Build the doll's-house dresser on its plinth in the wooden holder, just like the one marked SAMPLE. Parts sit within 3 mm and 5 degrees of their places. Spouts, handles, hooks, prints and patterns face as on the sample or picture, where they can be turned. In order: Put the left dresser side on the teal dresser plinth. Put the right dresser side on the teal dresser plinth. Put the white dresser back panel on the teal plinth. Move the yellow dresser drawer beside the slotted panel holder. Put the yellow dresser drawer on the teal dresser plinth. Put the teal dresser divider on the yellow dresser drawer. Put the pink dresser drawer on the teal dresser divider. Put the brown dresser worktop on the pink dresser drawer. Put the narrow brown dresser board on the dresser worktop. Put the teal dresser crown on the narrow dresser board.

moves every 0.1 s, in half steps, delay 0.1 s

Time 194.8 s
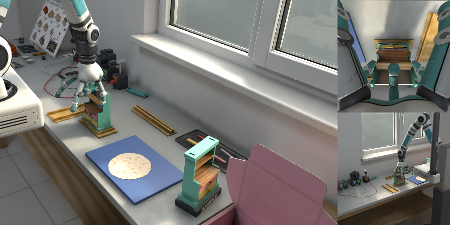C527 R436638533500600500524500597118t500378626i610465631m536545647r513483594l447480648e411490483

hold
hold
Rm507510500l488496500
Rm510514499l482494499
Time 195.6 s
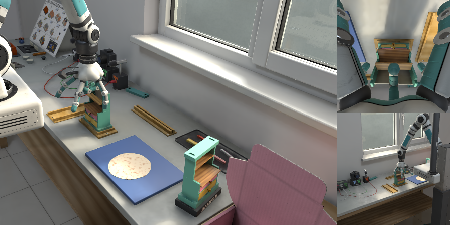C527 R436639533500600500524500597132t500378626i610465631m547562646r513483594l427474646e411490484

Rm500503501l497501500
hold
Rm500501500
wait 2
R495498492
R485498485
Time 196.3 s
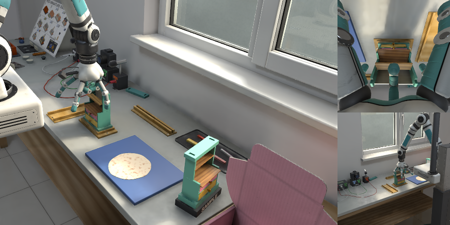C527 R436639533500600500524500597134t500378626i610465631m548566647r513483594l422475646e411490484

R471498480500496500500
R461498481500492500500
R452500493500482500500
R445500506500474500500
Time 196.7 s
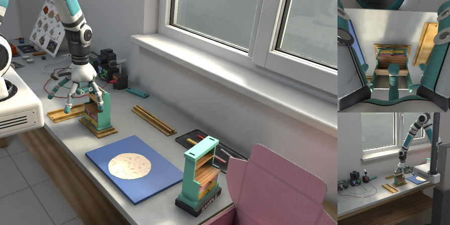C527 R429638530500600500519500598134t500378626i610465631m548566647r513483594l422475646e408489482

R444500520500468500500
R452500529500464500500
R468500528500472502500
R486500525502484502500
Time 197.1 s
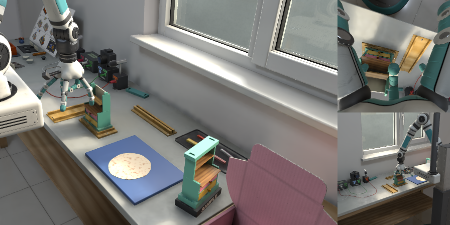C527 R418639535501600500495500600134t500378625i610465631m548566647r513483594l422475646e403489484

R501498518502492500500
R509496513
R510498507
R508498503
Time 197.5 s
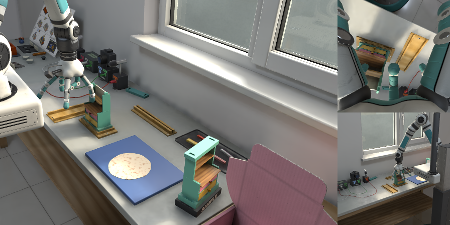C527 R418639539500600500489500599134t500378625i610465631m548566647r513483594l422475646e403490486

R504498500
hold
hold
R494496494
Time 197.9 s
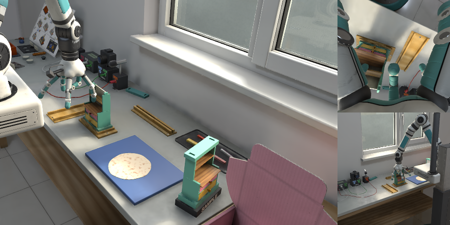C527 R419639540500600500490500599134t500378625i610465631m548566647r513483594l422475646e403490487

R489490487
R485474485
R485454485
R490438493500498502500
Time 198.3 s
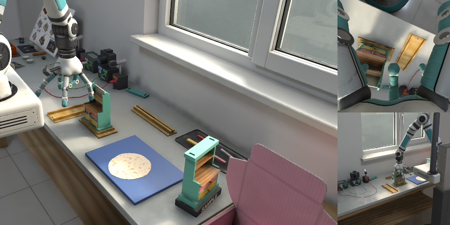C527 R416633537500600500490500599134t500378625i610465631m548566647r513483594l422475646e401487481

R501430510500494502500
R520438535500488500500
R536456557500482502500
R551476578500476502500
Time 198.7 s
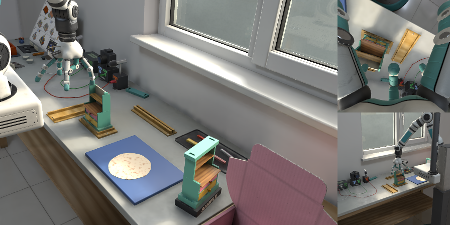C527 R418621543500600501483499599134t500378625i610465631m548566647r513483594l422475646e399484475

R560490592502472502500
R561498599502470502500
R563500599502470502500
R561500599504470502500
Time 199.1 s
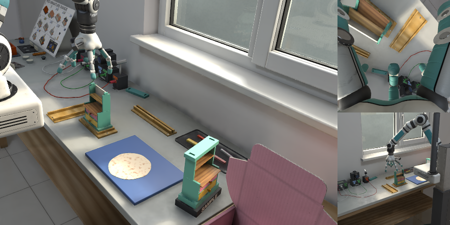C527 R431620564497600500462499592135t500378625i610465631m548566647r513483594l422475646e406491487

R561500597504470502500
R558508592504470502500
R554524586506472500500
R549544578506472500500
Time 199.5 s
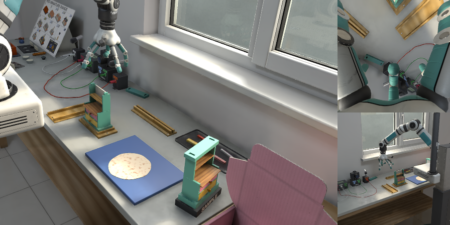C527 R445622585494600501442496581135t500378625i610465631m548566647r513483594l422475646e414504502

R543562571504470502500
R542578565504470502500
R538588561506472500500
R534590555506472500500
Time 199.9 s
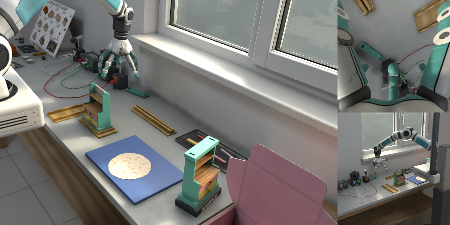C527 R456639603492600501423493563135t500378625i610465631m548566647r513483594l422475646e424530519

R531586548506474500500
R523574538506482500500
R516558527504488500500
R509538513
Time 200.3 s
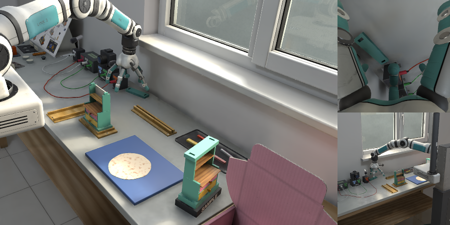C527 R461655612491600502415491551135t500378625i610465631m548566647r513483594l422475646e427549524

R502522502502498498500
R500506500
R498500498
hold
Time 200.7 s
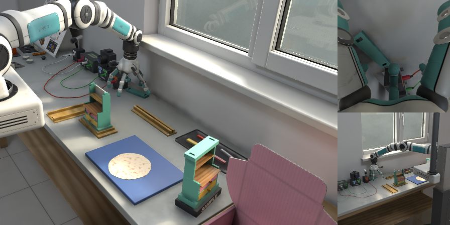C527 R462660613491600503414491549135t500378625i610465631m548566647r513483594l422475646e428557525

hold
R500504496
R500512496
R500520498
R500522498
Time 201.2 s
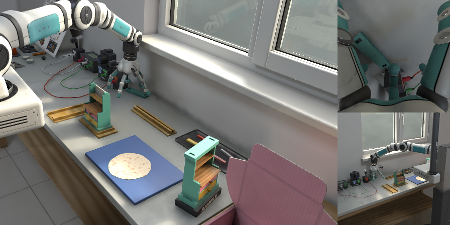C527 R462662613491600503414491549135t500378625i610465631m548566647r513483594l422475646e428560525

R497520492
R497510488
R495502482
R494498475
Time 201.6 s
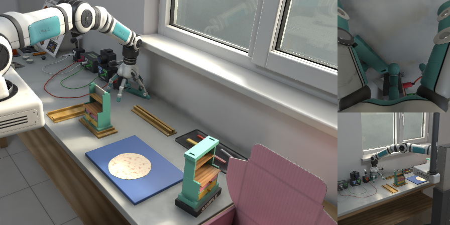C527 R461666612491600503414491549135t500378625i610465631m548566647r513483594l422475646e428560526

R490498469
R490496467
R490496467
R490496469
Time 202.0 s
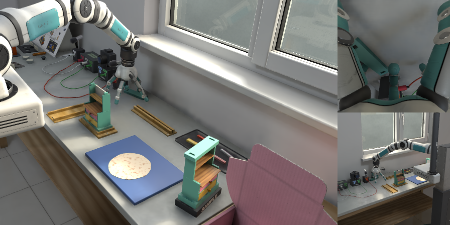C527 R460666606491600503414491549135t500378625i610465631m548566647r513483594l422475646e428551524

R492498471
R492498471
R494498477
R495496486
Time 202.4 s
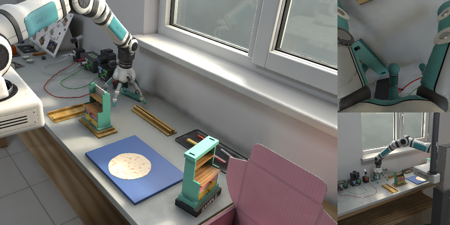C527 R458666600491600503414491549135t500378625i610465631m548566647r513483594l422475646e428543522

hold
R498498496
hold
hold
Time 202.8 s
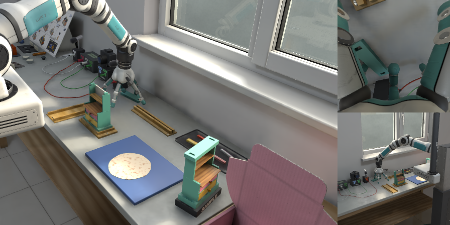C527 R457666599491600503414491549135t500378625i610465631m548566647r513483594l422475646e428542522

R500490500
R502482500500502500500
R504472504500512500500
R508468507498524500500
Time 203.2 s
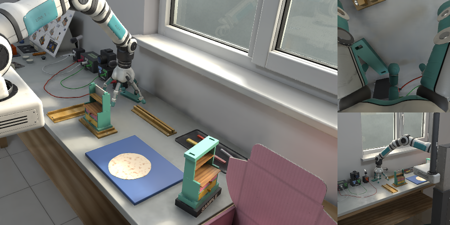C527 R457664599491600503414491550135t500378625i610465631m548566647r513483594l422475646e427542522

R510468507496544498500
R512474507494562498500
R516478507492574495500
R516484505492580495500
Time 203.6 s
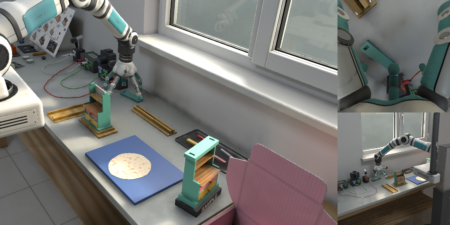C527 R459658601493600503434494575135t500378625i610465631m548566647r513483594l422475646e427540521

R516490505496580496500
R514496505496574496500
R512502503496558496500
R508510503498542496500
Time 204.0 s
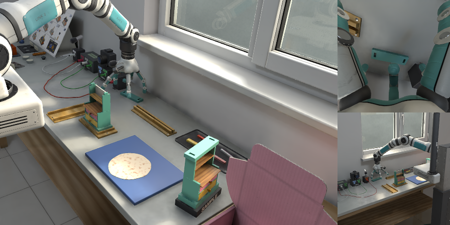C527 R463656603498600500493500600135t500378625i610465631m548566647r513483594l422475646e427543522

R504512500500524498500
R500512498
hold
hold
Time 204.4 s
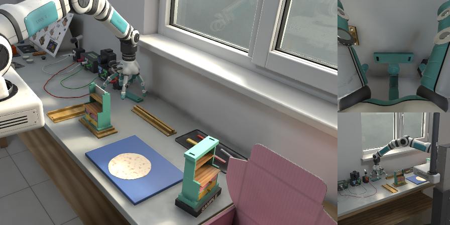C527 R464659603500600500509500600135t500378625i610465631m548566647r513483594l422475646e427545523

hold
R500506498500502500500
R500516498
R498524496
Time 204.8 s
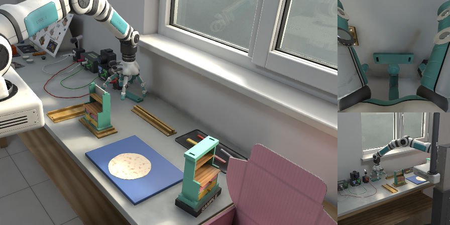C527 R464661604500600500509500600135t500378625i610465631m548566647r513483594l422475646e428547523

R498526496
R500520498
R500512498
hold
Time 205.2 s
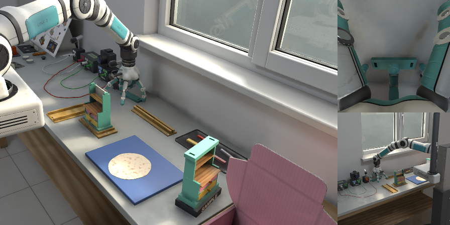C527 R464666603499600500509500600135t500378625i610465631m548566647r513483594l422475646e428550524

hold
hold
Rm492490502l514505502
Rm491489502l516505503
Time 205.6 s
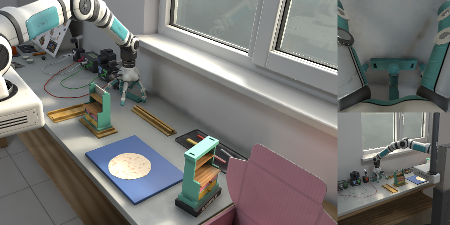C527 R464666603500600500509500600134t500378625i610465631m548566647r513483594l422475646e428550524

Rm492489501l515505502
Rm494492500l510503500
Rm493490500l512504500
Rm491489500l511505500
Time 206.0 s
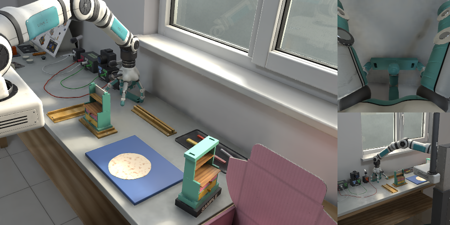C527 R464666603500600500509500600127t500378625i610465631m543557648r513483594l435478648e428550524

Rm490490501
hold
hold
R498488496
R498474494
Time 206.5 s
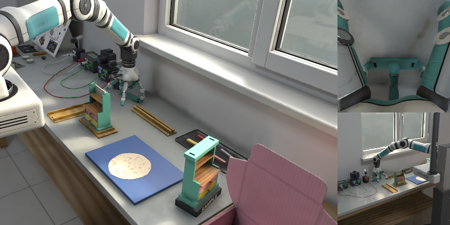C527 R464666603500600500509500600127t500378625i610465631m543555648r513483594l435477648e428549524

R495454484
R490436471500502500500
R483420455500504500500
R478412438500506500500
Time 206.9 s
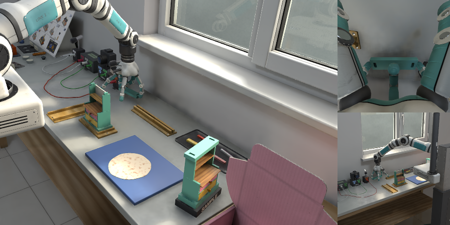C527 R463658600500600500510500600127t500378625i610465631m543555648r513483594l435477648e427540522

R475408428500506500500
R473406424498506500500
R473408422498506500500
R472412420498506502500
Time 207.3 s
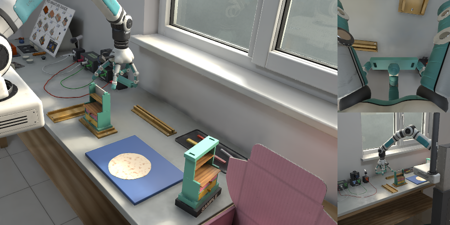C527 R457635584500600501515499599127t500378625i610465631m543555648r513483594l435477648e420510506

R470424414498506502500
R466440407498506502500
R463462399500506502500
R461480395500508500500
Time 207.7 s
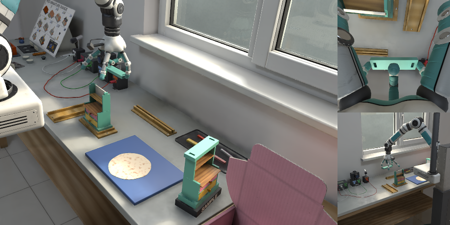C527 R451622567500600500519500598127t500378625i610465631m543555648r513483594l435477648e415497494

R463492393498506500500
R465500399498506502500
R472508420
R480512442498502500500
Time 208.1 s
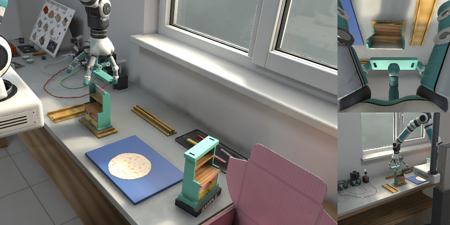C527 R443619544500600501524499597127t500378625i610465631m543555648r513483594l435477648e409487478

R488514467498502500500
R495510486
R498506494
hold
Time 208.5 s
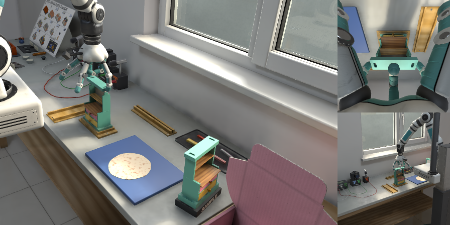C527 R440622537500600500525500597127t500378625i610465631m543555648r513483594l435477648e407485475

hold
hold
R500500498
R502504498
R502506498
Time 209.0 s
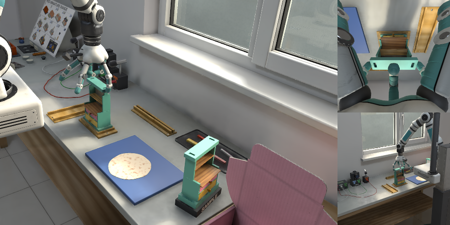C527 R440623536499600500525500597127t500378625i610465631m543555648r513483594l435477648e407486475

R500504498
R498506498
R498508498
R500506498
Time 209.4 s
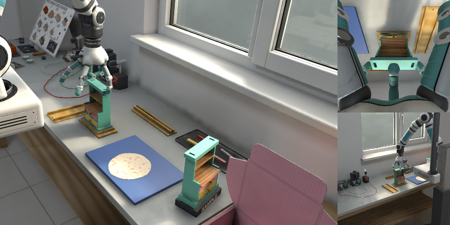C527 R440625537499600500525500597127t500378625i610465631m543555648r513483594l435477648e408486476

R500502498
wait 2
Rm505506500l492497500
Rm505507500l490497499
Rm506508499l489496498
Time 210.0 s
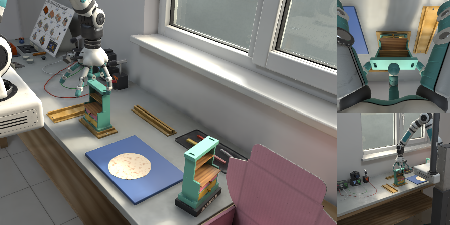C527 R440626537499600500525500597127t500378625i610465631m543556648r513483594l434476648e408487477

R500500496m505508498l490498499
Rm502505499l495500500
R500498498m500503499
Rl501501500
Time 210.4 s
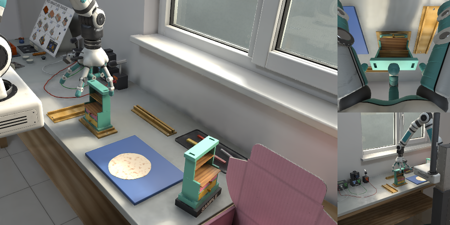C527 R440626536499600500525500597135t500378625i610465631m549566647r513483594l421473647e409487477

hold
Rm499500500
Rl500501500
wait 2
R500490498
R502480498
R502478500
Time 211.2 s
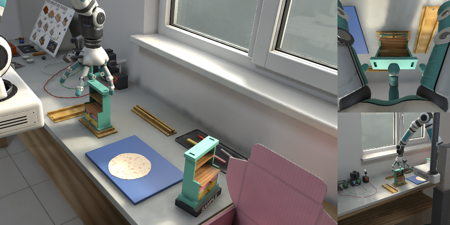C527 R440625537499600500525500597135t500378625i610465631m548566647r513483594l422475647e408486477

R502480500500500498500
R502488500
hold
R500498498
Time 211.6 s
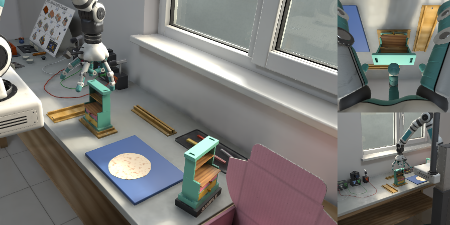C527 R441622537500600500525500597135t500378625i610465631m548566647r513483594l422475647e407486475

hold
Rm496494500l506502500
Rm489484503l519506503
Rm489484503l519506503
Rm489484501l518506502
